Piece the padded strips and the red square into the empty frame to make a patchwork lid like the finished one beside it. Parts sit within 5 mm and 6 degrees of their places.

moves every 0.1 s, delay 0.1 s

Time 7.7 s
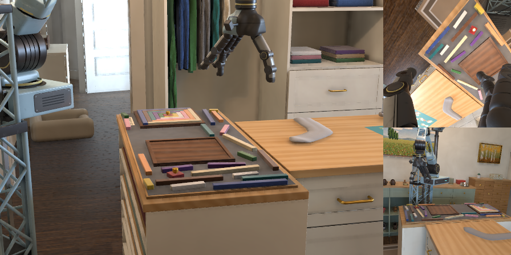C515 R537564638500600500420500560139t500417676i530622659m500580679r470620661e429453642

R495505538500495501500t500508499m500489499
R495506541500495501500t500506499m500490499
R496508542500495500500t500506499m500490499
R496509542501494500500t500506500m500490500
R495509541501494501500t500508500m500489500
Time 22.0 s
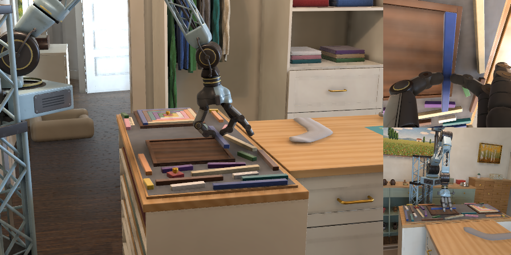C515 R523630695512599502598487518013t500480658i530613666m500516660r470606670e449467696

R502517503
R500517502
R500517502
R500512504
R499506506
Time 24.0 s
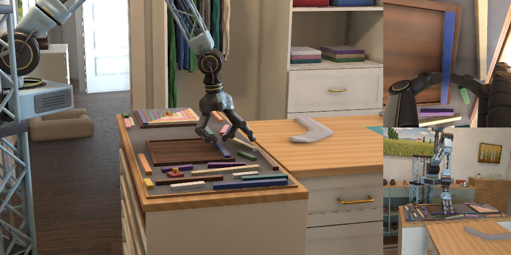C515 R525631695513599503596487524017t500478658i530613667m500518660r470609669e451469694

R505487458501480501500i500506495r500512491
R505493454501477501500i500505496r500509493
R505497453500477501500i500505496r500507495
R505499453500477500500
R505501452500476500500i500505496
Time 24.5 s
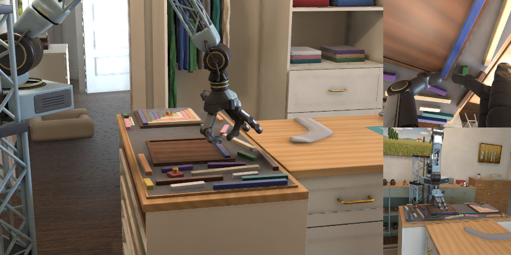C515 R527627674510599507582488556020t500477658i530617664m500520660r470624658e452467675

R506501449500474500500i500505496
R507501446500473501500i500505496
R507501443500472501500i500505495
R507501440500470500500
R507501439500469500500r500500499e497512454
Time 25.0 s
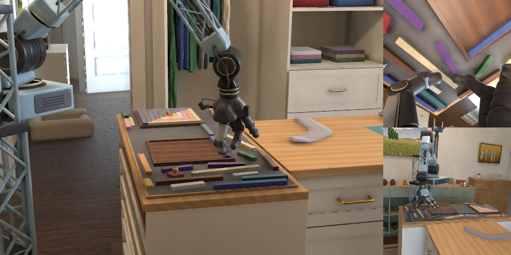C515 R531627643504599510540489591020t500477658i530623658m500520660r470624657e452472644

R507502439500469500500e496514456
R507502440500470500500r500501499e496516458
R506502446500473500500
R505501457499478499500
R503501472499485499500
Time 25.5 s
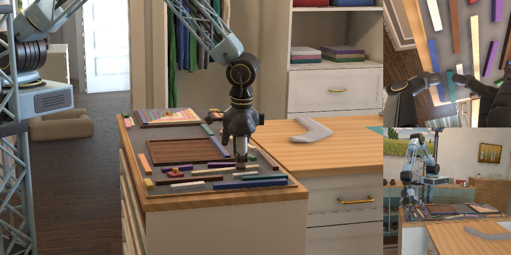C515 R534627616499599511494489599020t500477658i530625657m500520660r470625656e452480626

R502500483499492500500
R501501492500496500500
hold
hold
hold
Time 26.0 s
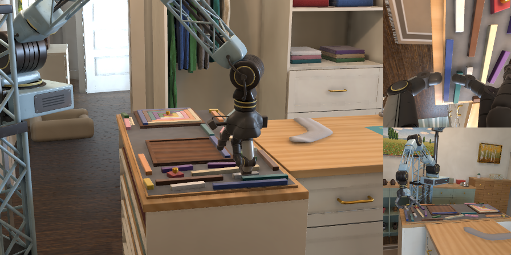C515 R534627609498599511482489598020t500477658i530625657m500520660r470625657e451483620

hold
hold
R504505502
R508511504
R512518506
R513520506
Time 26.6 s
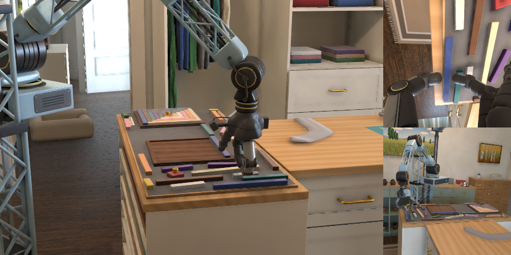C515 R537630610498599511482489598020t500477658i530625657m500520660r470625657e454487620

R511521506
R509519505
R505516503
R502510501
R500506500
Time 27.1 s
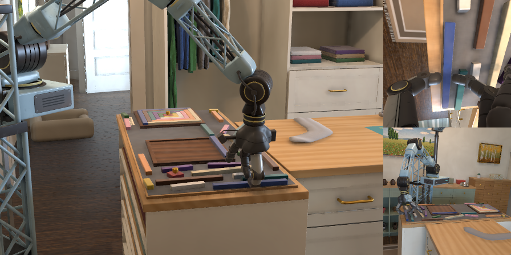C515 R541639613498599511482489598020t500477658i530625657m500520660r470625657e459494620

hold
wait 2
Rt500504500m500497500
Rt500505500m500495500
hold
Rt500504500m500495500
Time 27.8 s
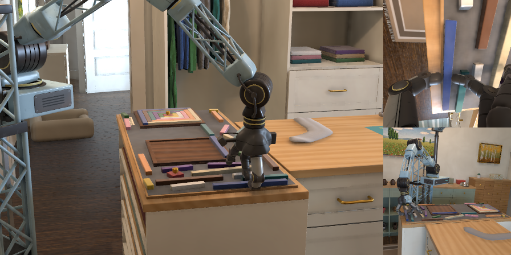C515 R541640613498599511482489598014t500480658i530625657m500518660r470625657e459494620

Rt500499500i500499501m500498499r500499501
Rt500501499i500496504m500496498r500494505
R499499501i500493506r500493506
R499495500t500503499i500493506m500496498r500493506
R500490500i500492506r500492506
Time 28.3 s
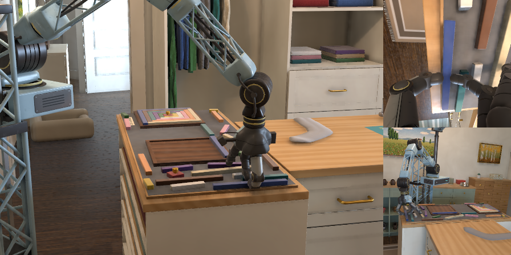C515 R541639613498599511482489598012t500480658i530620661m500516660r470620661e459494620

R500485500i500492506r500492506
R498482505i500492506r500493505
R494480512i500492505r500494504
R489483523t500503498i500494504r500495503
R483488534499500500500
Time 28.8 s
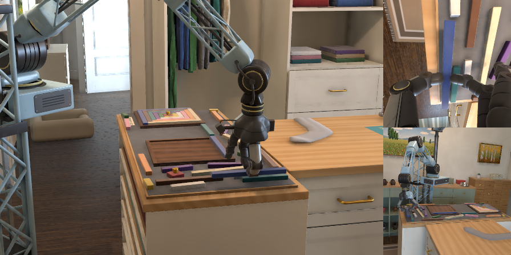C515 R540630616498599511482489598012t500481658i530609669m500516660r470610668e456488622

R478492544i500497501r500496502
R474495551
R472498555
R472500556
R472501557500500501500
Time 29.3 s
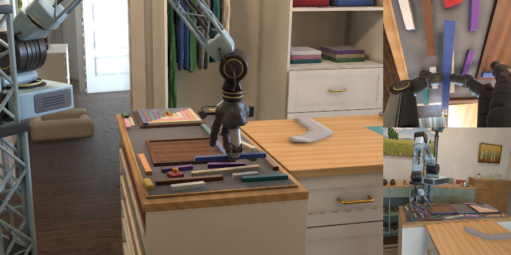C515 R527627641499600509482490598012t500481658i530605671m500516660r470605671e451475635

R471501557
R471500556
R472500556500500500500
R472501556
R472501557
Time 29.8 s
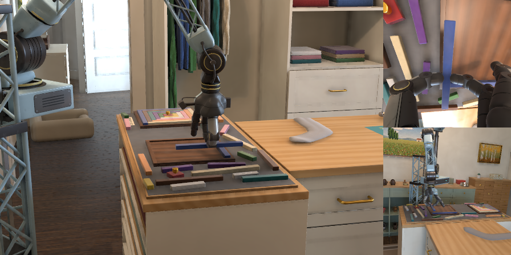C515 R513627670499600509483491598012t500481658i530605670m500516660r470605671e448466651

R472501557500500501500
R472500556
R472501557
R472501556500500500500
R474501551499500500500
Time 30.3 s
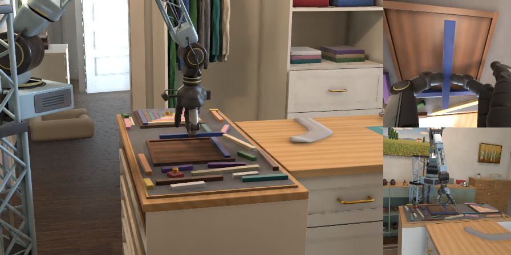C515 R496627703499600508483492598012t500481658i530605670m500516660r470605671e444460674

R478501542
R484501530
R491500519
R496500510
hold
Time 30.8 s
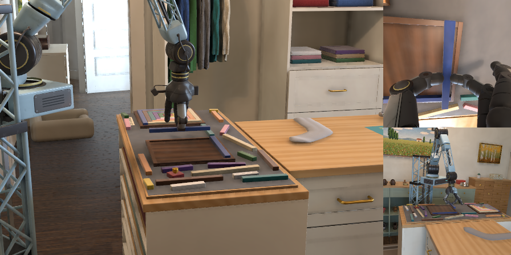C515 R489627718499600507483493598012t500481658i530605670m500516660r470605671e442458684

hold
hold
hold
hold
R499508502
R499515503
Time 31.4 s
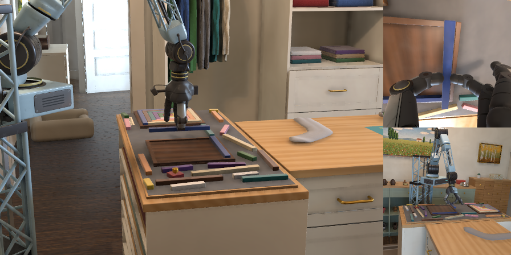C515 R489627718499600508483492598012t500481658i530605670m500516660r470605671e442459684

R499518503
R500517501
R500514500
R501512501
R503507501
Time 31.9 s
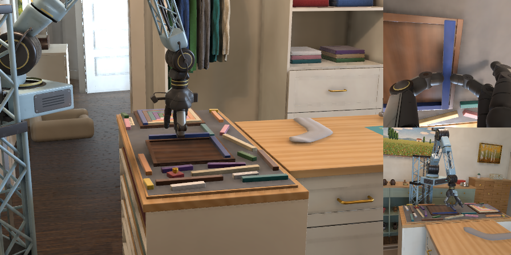C515 R489635719498600508483492598012t500481658i530605670m500516660r470605671e448464687

R505504501
R504505501
R501508501
R499507503
R499504505
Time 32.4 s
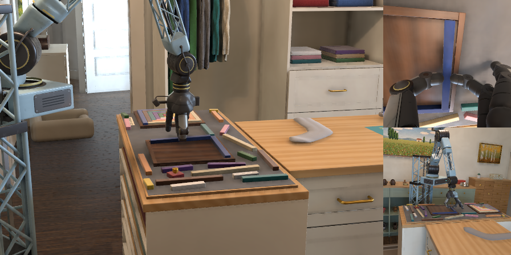C515 R490637719498600508483492598012t500481658i530605670m500516660r470605671e450466687

R499502504
hold
hold
Rt500502499m500497499
R500500500t500501500m500499500
R500495500t500499500m500501500
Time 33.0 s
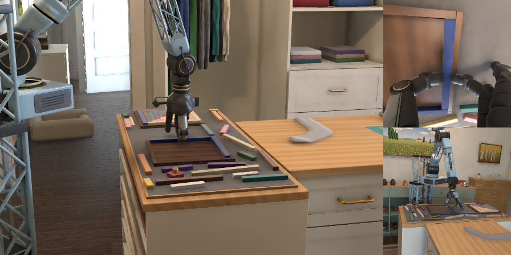C515 R490638721498600508483492598012t500481658i530605670m500516660r470605671e450466688

R500489499
R500483493500506500500t500498500m500502500
R501480486500513500500t500498500i500508495m500503500r500508495
R504482476500522500500i500514491r500513491
R505487468500529500500i500515490r500514490
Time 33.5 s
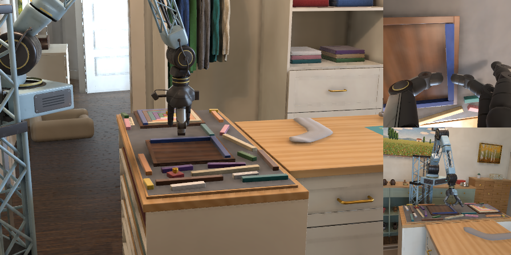C515 R491629715500600508501492600017t500479658i530611667m500519660r470611667e443460685

R506493459499536500500i500512492r500511492
R506496454499540500500i500507494r500508494
R506499453499542501500i500504497r500505496
R506501452499543501500i500502498r500503498
R507501453499543500500
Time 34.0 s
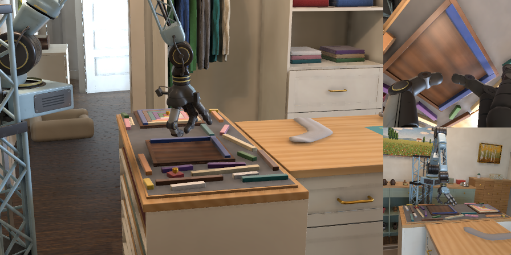C515 R494627692504600506567493574018t500479658i530625657m500520660r470624658e439456681

R506501453499542500500r500501499
R506501453499542500500i500503497e498499504
R507501453499542500500i500503497
R507501453499542500500
R506501452499543501500i500505496
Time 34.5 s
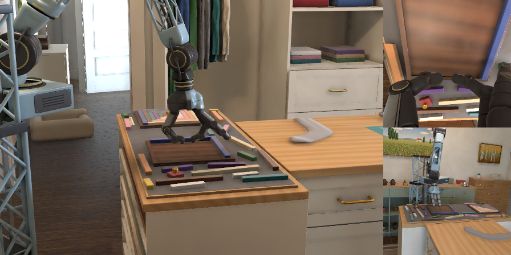C515 R497627667506600501600493506018t500479658i530621660m500520660r470624657e441457680

R507502452499543501500
R508502453499542500500i500504496
R507501453499542500500i500501499
R507501452499542500500
R507501453499542500500
